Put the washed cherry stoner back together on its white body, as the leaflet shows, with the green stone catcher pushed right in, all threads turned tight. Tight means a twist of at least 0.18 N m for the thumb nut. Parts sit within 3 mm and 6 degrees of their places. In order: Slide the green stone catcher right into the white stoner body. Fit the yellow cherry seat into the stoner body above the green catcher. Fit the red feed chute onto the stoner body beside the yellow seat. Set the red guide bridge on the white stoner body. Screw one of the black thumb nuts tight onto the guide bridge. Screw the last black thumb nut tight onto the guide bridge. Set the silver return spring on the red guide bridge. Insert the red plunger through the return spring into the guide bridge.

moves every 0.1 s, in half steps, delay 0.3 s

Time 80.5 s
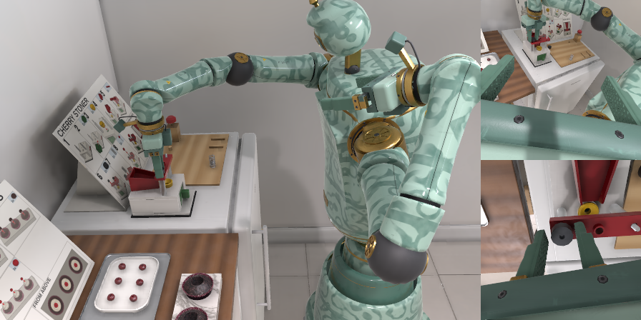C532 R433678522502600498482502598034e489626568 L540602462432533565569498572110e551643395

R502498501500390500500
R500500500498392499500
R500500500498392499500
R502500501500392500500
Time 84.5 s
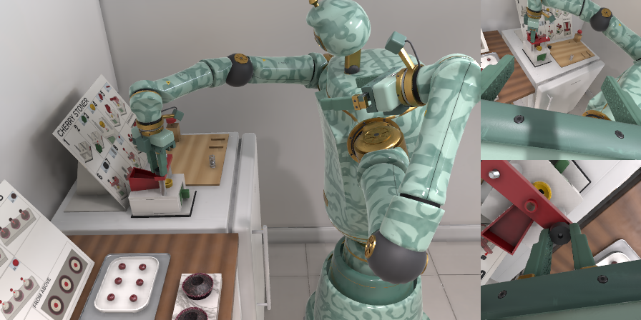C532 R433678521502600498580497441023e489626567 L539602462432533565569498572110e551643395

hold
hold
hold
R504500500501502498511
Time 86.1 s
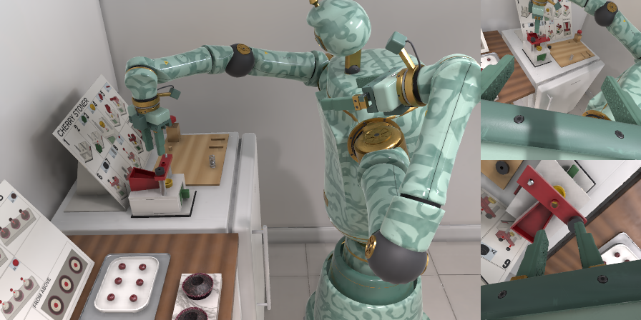C532 R431665530502600498581497441034e490620569 L540602462432533565569498572110e551643395

R479552584501460498500
R483570571500460500500
R486582557500460500500
R489590543502460501500
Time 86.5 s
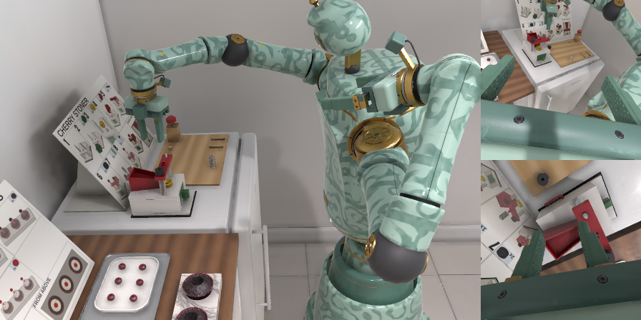C532 R426669550502600499594498467042e487618586 L540602462432533565569498572110e551643395

R493590527502460501500
R497578514500462500500
R500554504500464500500
R501530503500472500500
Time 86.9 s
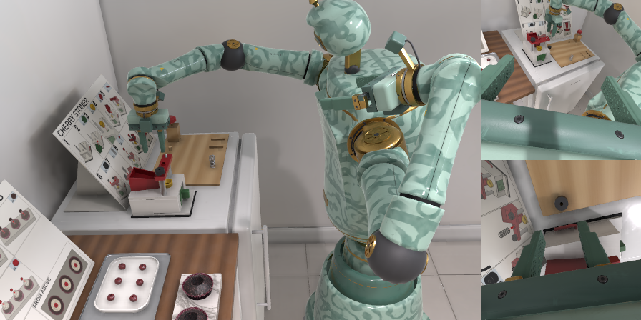C532 R423686561501600499600499495042e485626597 L540602462432533565569498572110e551643395

hold
R500502500499496502500
hold
R500498500500500500500
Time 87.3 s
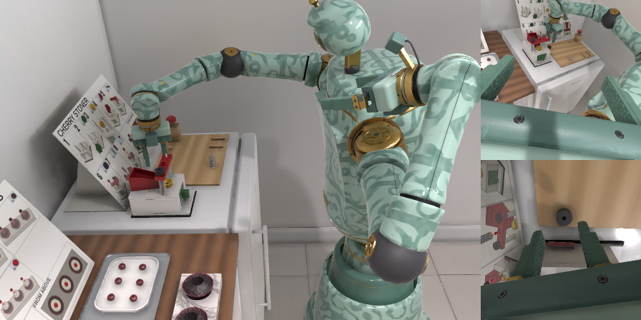C532 R423696562502600499598499519042e484632599 L540602462432533565569498572110e551643395

hold
hold
hold
R507522499500502500500
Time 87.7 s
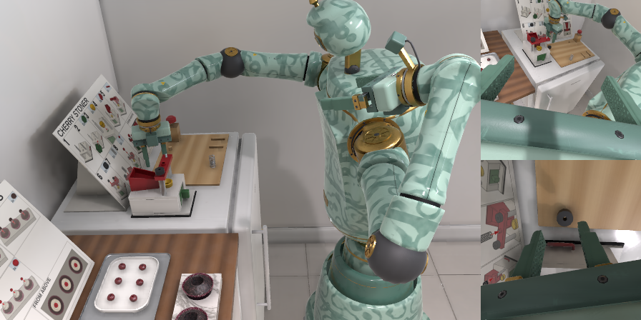C532 R422696562501600499598499519042e484632599 L540602462432533565569498572110e551643395

R512544498498504499500
R510552497
R504544500
R504538500
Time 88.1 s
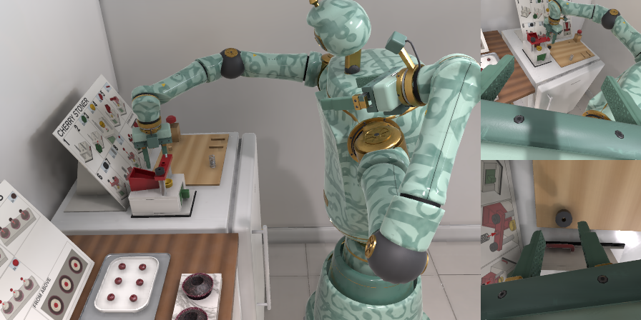C532 R423699562501600499598499518042e484633599 L540602462432533565569498572110e551643395

R503532499
R500520500
hold
R502500501
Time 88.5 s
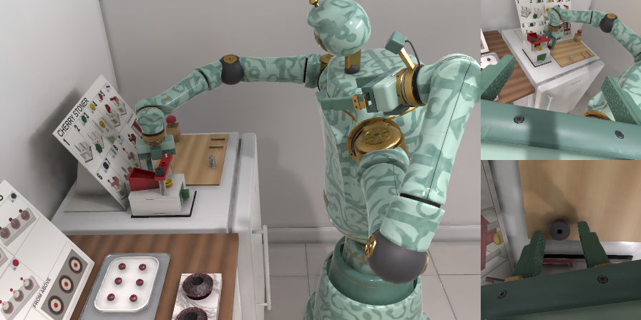C532 R424709562502600499599499517042e483638601 L540602462432533565569498572110e551643395

R502498501500500500460
R500498500500500500460
R500500500500500500472
hold
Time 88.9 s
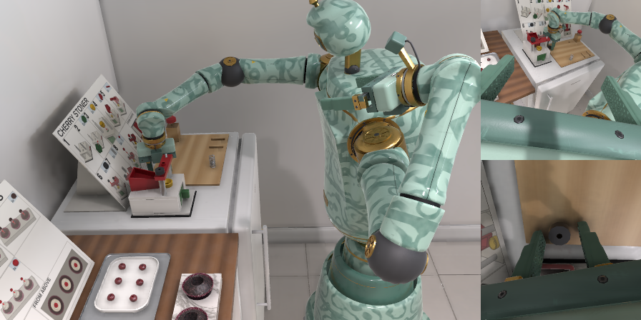C532 R424711562502600499599499517041e483640600 L540602462432533565569498572110e551643395

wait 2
R502478501
R502452501
R503426497500488500500
R507412494500476500500
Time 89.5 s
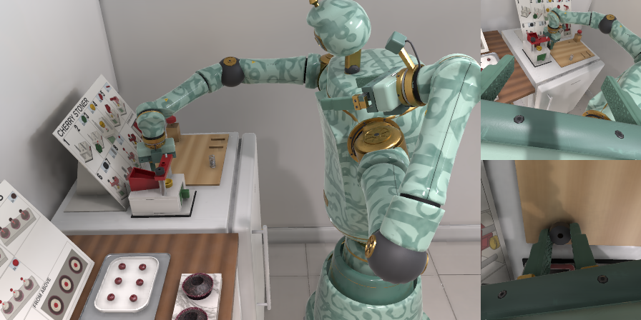C532 R424710562502600499599499517024e483640600 L540602462432533565569498572110e551643395

R511406489500468500500
R516408483501464498500
R524412473501462498500
R529416464500460500500
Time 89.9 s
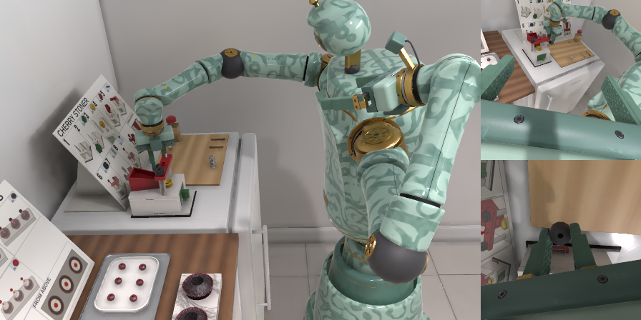C532 R425697561501600499597499525024e484632601 L540602462432533565569498572110e551643395

R534426453498462499500
R535438445499462497500
R529460443501466498500
R519480452500470500500
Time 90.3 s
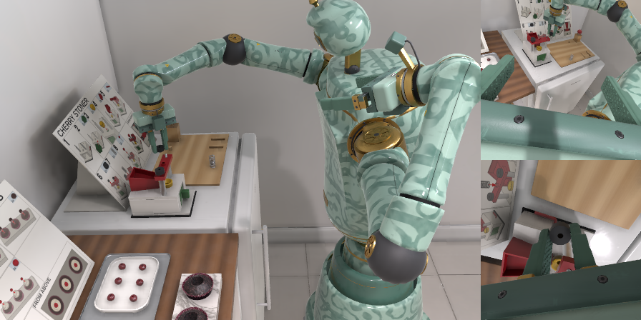C532 R430677555501600499585500553024e487619599 L540602462432533565569498572110e551643395

R509494471498482499500
hold
hold
hold
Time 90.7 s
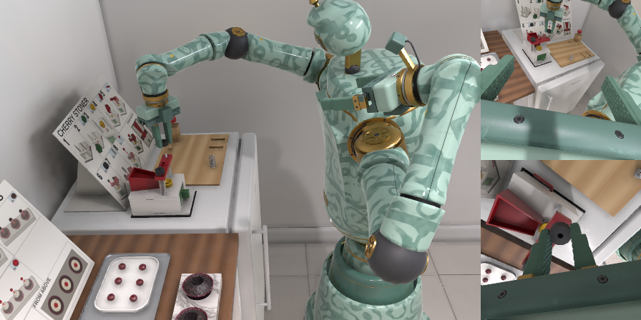C532 R435670545502600499571499570024e488616594 L540602462432533565569498572110e551643395

R501512498
R501524498501500503500
R500524500
R502516501
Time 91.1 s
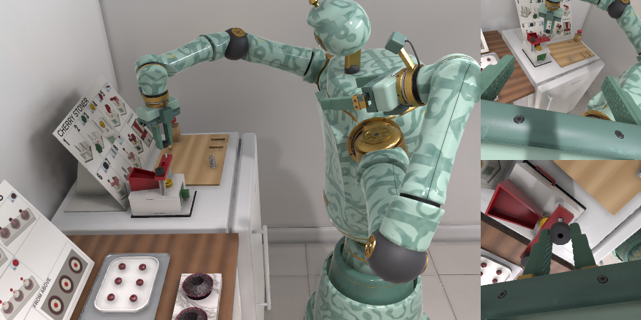C532 R435670544503600498569500572024e487616593 L540602462432533565569498572110e551643395

R502510501
R502508501
hold
R500504500500494500500
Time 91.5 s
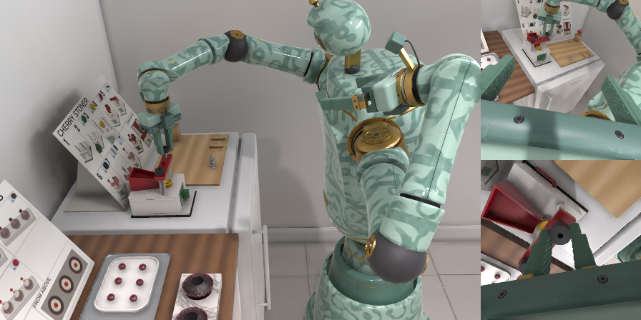C532 R435674543502600498569500572024e487618594 L540602462432533565569498572110e551643395

R502502501500458500500
R502502501500418500500
R501500503500398500500
R501500503500394500500
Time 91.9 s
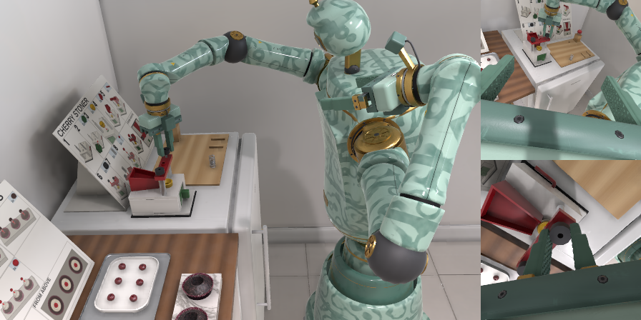C532 R435676543502600498568500573024e487619594 L540602462432533565569498572110e551643395

R501498503500396500500
R501500503500394500500
R501500503500396500500
R501500503500394500500
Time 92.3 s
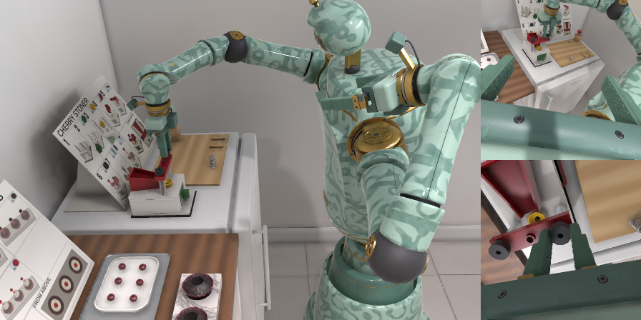C532 R435676544502600498500502600024e487618594 L540602462432533565569498572110e551643395

R499500502500394500500
R500500500500394500500
R500500500500394500500
R500500500500394500500
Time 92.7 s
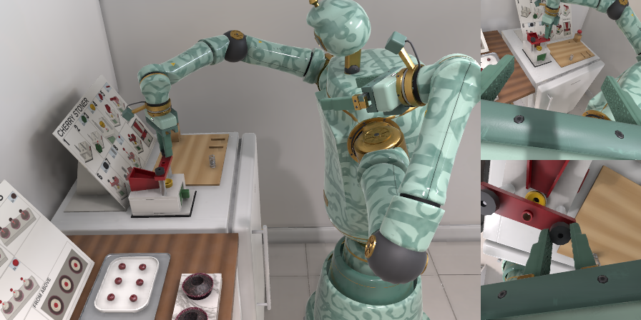C532 R435676544502600498439502579024e487618594 L540602462432533565569498572110e551643395

R500500500500392500500
R500500500500392500500
R500500500500394500500
R500500500500396500500
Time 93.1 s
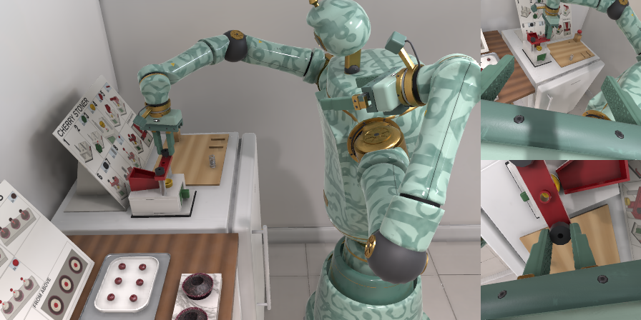C532 R435677544502600498400502506024e487618594 L540602462432533565569498572110e551643395

R501500498500394500500
R501500498500394500500
R501500498501394498500
R500500500503402499500
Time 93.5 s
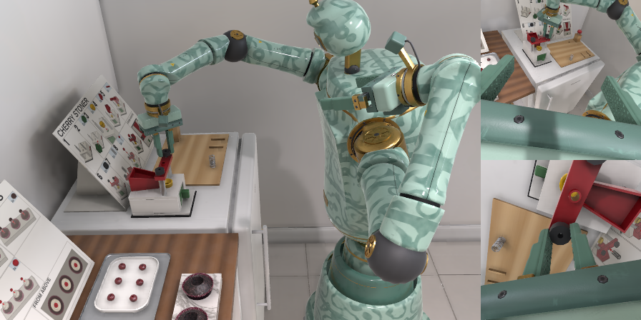C532 R435677544501600498418500443024e487618594 L540602462432533565569498572110e551643395

R500502500500436500500
R500504500
R500502500500496500500
hold
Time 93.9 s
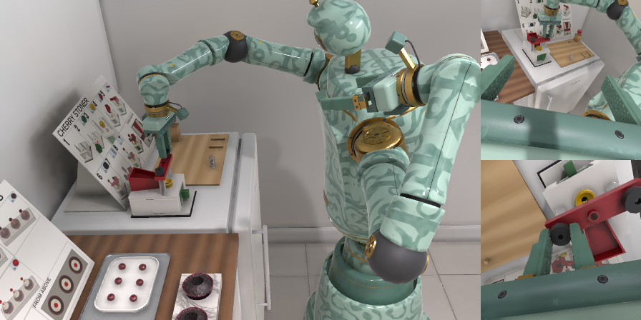C532 R435677544502600499484499401023e487618593 L540602462432533565569498572110e551643395

hold
R500502500500544500500
R501502503500590500500
R501502503500612500500
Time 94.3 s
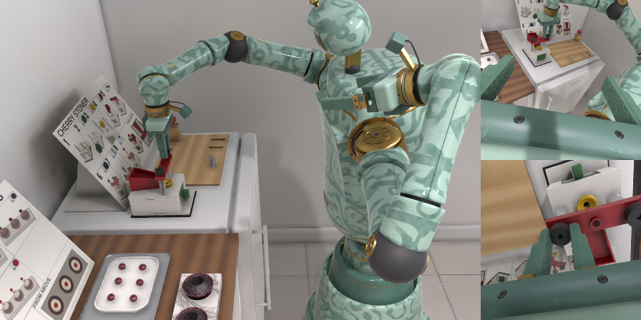C532 R435677544502600498489498401023e487618593 L540602462432533565569498572110e551643395

R501502503500612500500
R502500501500614500500
R504500501500614500500
R504500501500614500500
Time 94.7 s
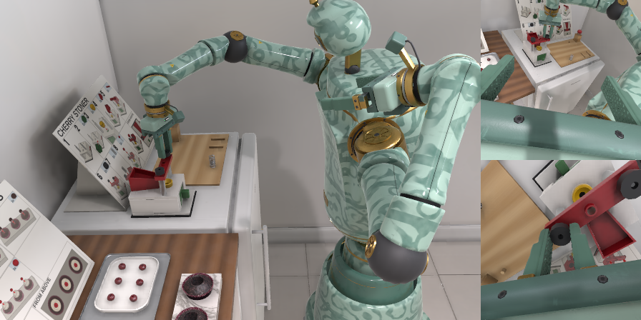C532 R435677544502600498443500418023e487618594 L540602462432533565569498572110e551643395

R504500501500614500500
R504500501500612500500
R504500500500614500500
R504500500500614500500
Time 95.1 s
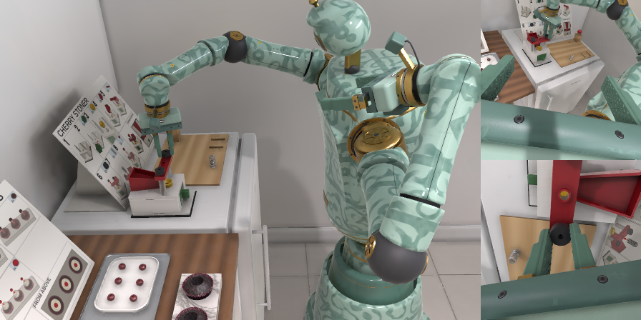C532 R435677544502600498401502485023e487618594 L539602462432533565569498572110e551643395

R504500500500612500500
R504500500500612500500
R505500498500612500500
R505500498500614500500
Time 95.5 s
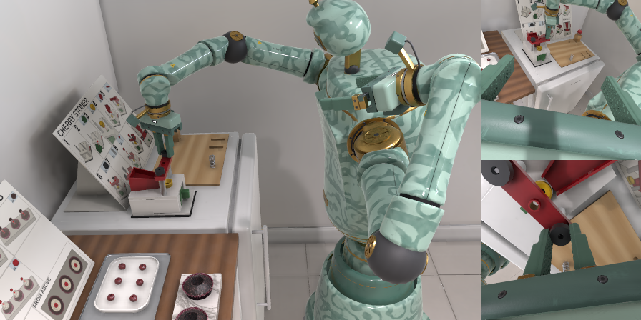C532 R435677544502600498421502561023e487619594 L539602462432533565569498572110e551643395

R503500497500614500500
R503500497500614500500
R503500497500612500500
R503500497498614499500
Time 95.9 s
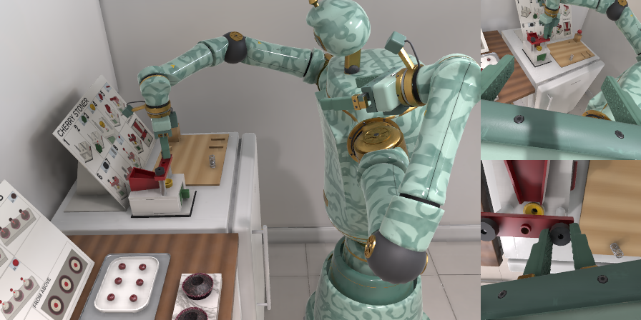C532 R435677544501600499489502599023e486619594 L539602462432533565569498572110e551643395

R503500497498614499500
R501500496500612500500
R501500496500612500500
R501500496499614502500
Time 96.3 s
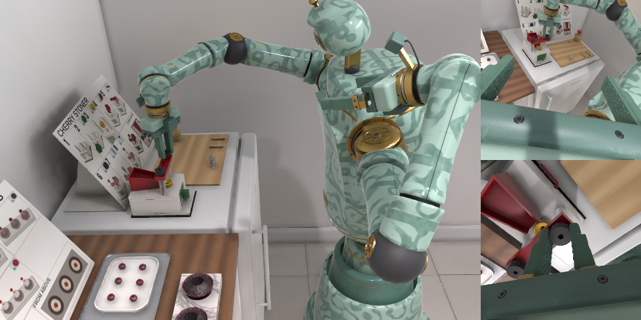C532 R435677544502600499564500577023e486620594 L539602462432533565569498572110e551643395

R501500498499614502500
R501500498499614502500
R501500498499612502500
R501500498499612502500
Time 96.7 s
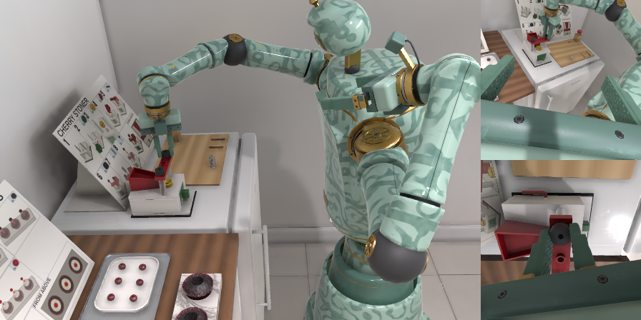C532 R435678544502600499600498507023e486621594 L540602462432533565569498572110e551643395

R501500498499606502500
R501498498500568500500
R501498498500526500500
hold
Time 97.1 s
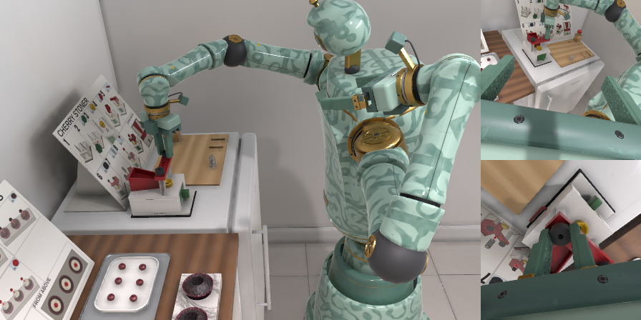C532 R435678544502600499574498432023e486622594 L540602462432533565569498572110e551643395

hold
R501498498500498500511
hold
hold
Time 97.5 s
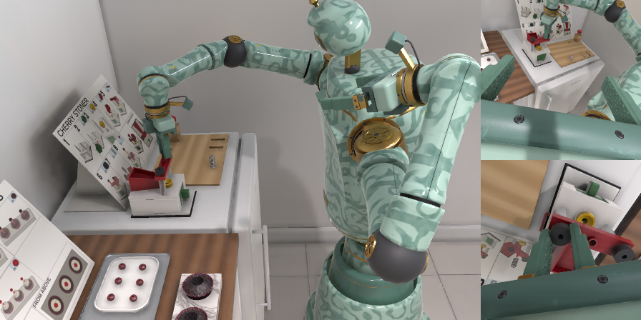C532 R435678544502600499550498413023e486622594 L540602462432533565569498572110e551643395

hold
R500500500499492502500
R500500500499456502500
R502500501500414500500
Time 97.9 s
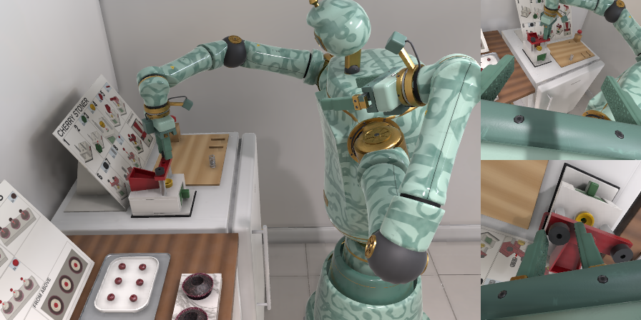C532 R435677543502600499550498414034e486622594 L540602462432533565569498572110e551643395

R503498499500392500500
R503498499500388500500
R503498499500386500500
R504500501500388500500
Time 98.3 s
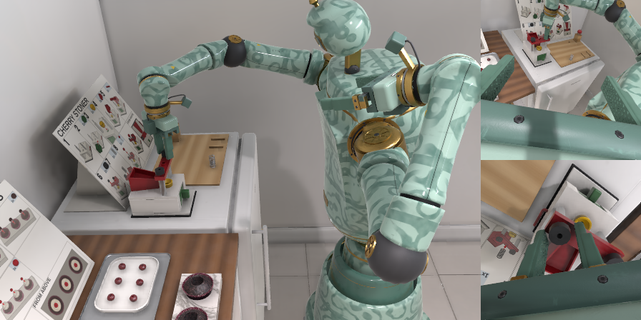C532 R435678543501600498580498440034e486622594 L540602462432533565569498572110e551643395

R504500501502388501500
R502498501502388501500
R502498501500388500500
R501498503500386500500
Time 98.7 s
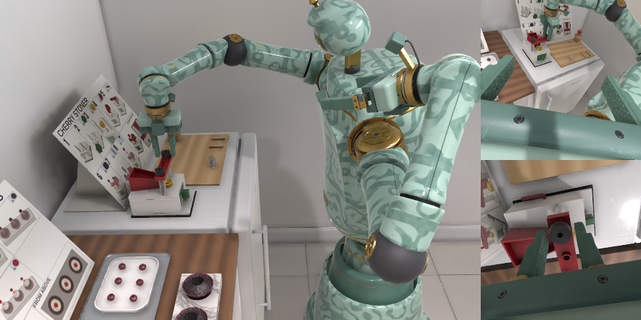C532 R435678543502600498600499506034e486621595 L540602462432533565569498572110e551643395

R501500503500388500500
R500498500500388500500
R500498500500388500500
R501498503500388500500
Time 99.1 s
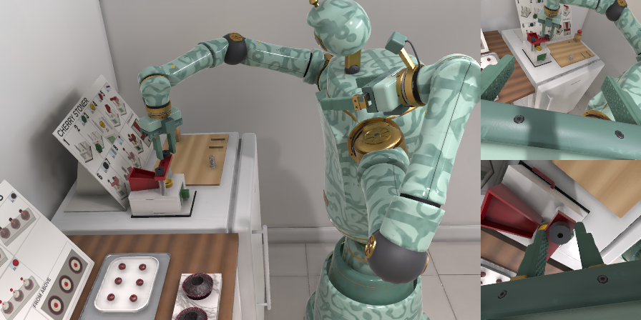C532 R435678543502600498565500576034e486620595 L540602462432533565569498572110e551643395

R501500503500388500500
R501500503500388500500
R500500500500386500500
R500498500500386500500
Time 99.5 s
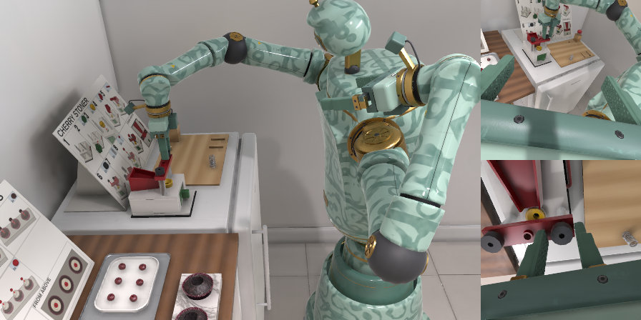C532 R435677544502600498490502599034e486619594 L540602462432533565569498572110e551643395

R500498500500388500500
R500498500500388500500
R500500500500388500500
R500500500500386500500
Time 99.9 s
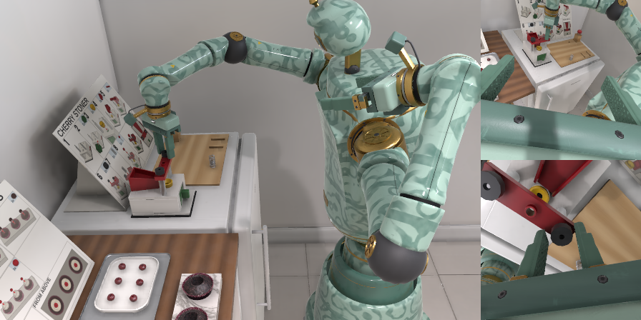C532 R435678544502600498421503561034e486619594 L540602462432533565569498572110e551643395

R500498500500388500500
R500498500500388500500
R502498501500388500500
R502500501500394500500
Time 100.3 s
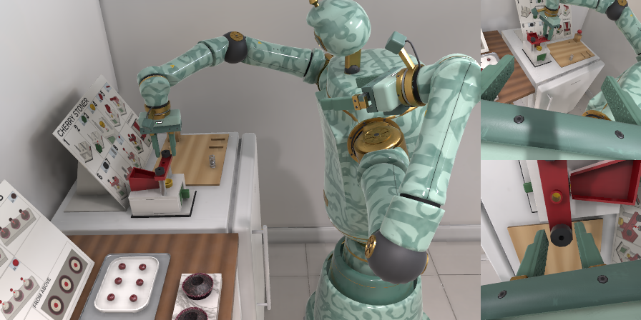C532 R435678544502600498401502485034e487619594 L540602462432533565569498572110e551643395

R502498501500432500500
R502498501500474500500
R500498500500496500500
R500500500500500500466
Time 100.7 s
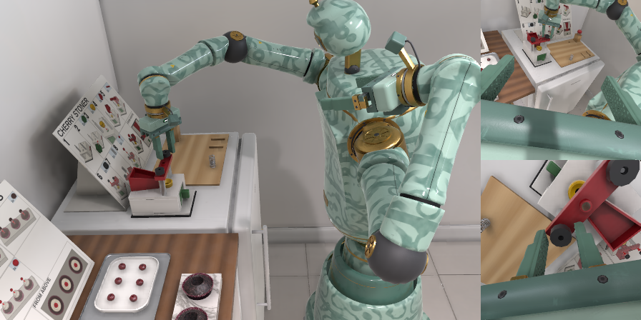C532 R435678544502600499440500420034e487618594 L540602462432533565569498572110e551643395

hold
hold
hold
R502500501500508500500
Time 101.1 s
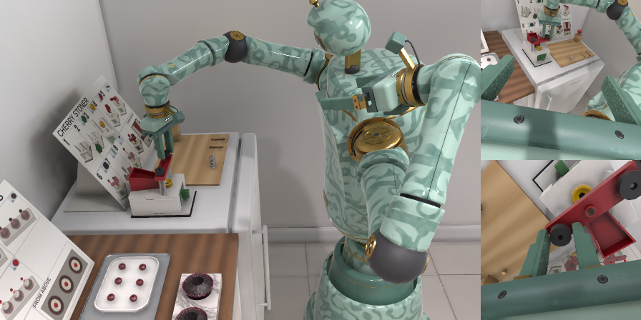C532 R435677544502600499450500413025e487618594 L540602462432533565569498572110e551643395

R502500501500546500500
R502500501500586500500
R502500501500608500500
R502500501499610502500
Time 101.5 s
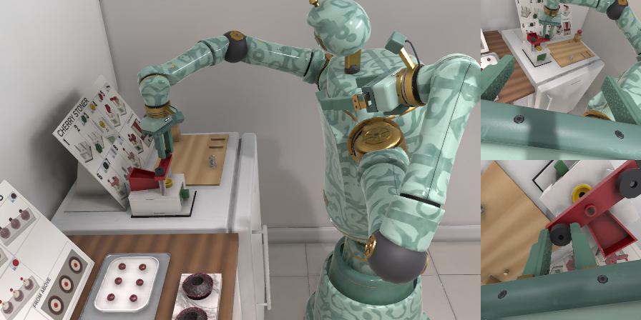C532 R435677544502600499440500420025e487618594 L540602462432533565569498572110e551643395

R502500501499612502500
R502500501500614500500
R502500501500612500500
R502500501499612502500
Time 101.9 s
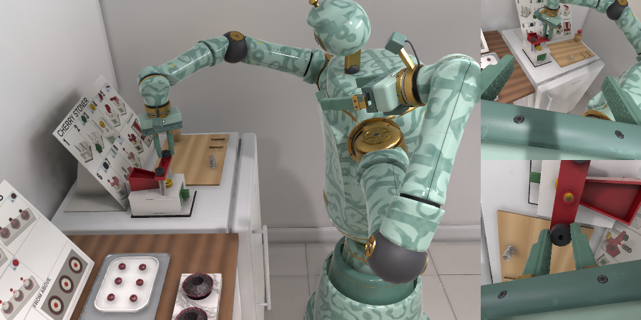C532 R435677544502600499403501476025e487619594 L539602462432533565569498572110e551643395

R502500501499614502500
R502500501500612500500
R502500501500612500500
R503500499500612500500
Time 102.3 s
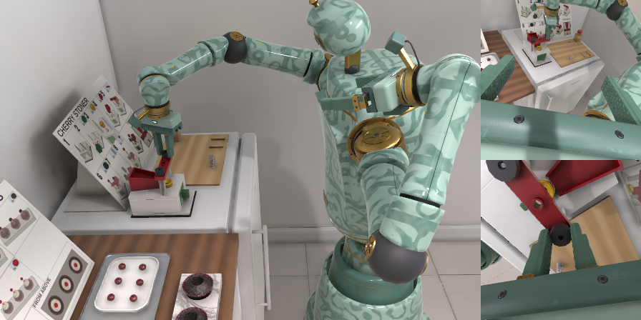C532 R435677544501600498415502553025e486619594 L539602462432533565569498572110e551643395

R503500499500614500500
R503500499500614500500
R503500499500612500500
R503500499500612500500
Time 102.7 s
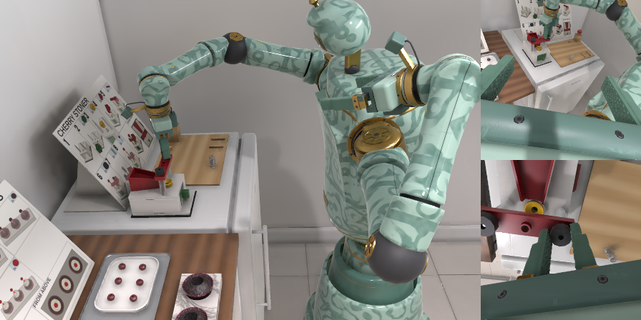C532 R435677544502600499490501599025e486620594 L539602462432533565569498572110e551643395

R503500499499612502500
R503500499499612502500
R503500499497612501500
R503500499497612501500
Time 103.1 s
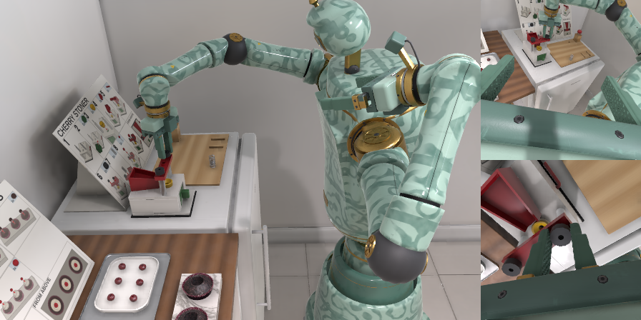C532 R435678544502600499557500582025e486620594 L540602462432533565569498572110e551643395

R503500499498614499500
R503500499500612500500
R503500499500612500500
R503500499500612500500
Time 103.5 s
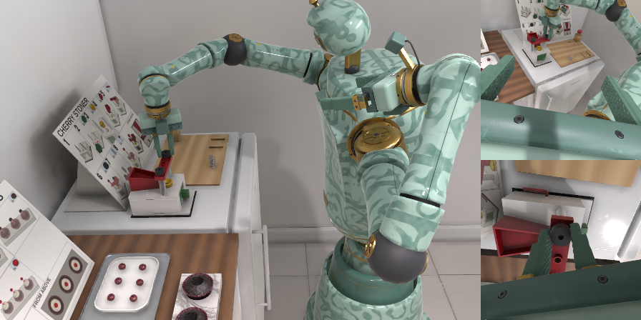C532 R435678544502600499600499506024e486621595 L540602462432533565569498572110e551643395

R501500498499612502500
R501500498499606502500
R501500498499568502500
R501500498500526500500
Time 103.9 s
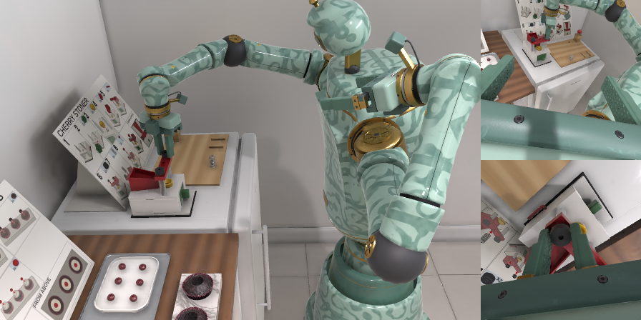C532 R435678544502600499580498441024e486622595 L540602462432533565569498572110e551643395

hold
hold
R501500498500500500510
hold
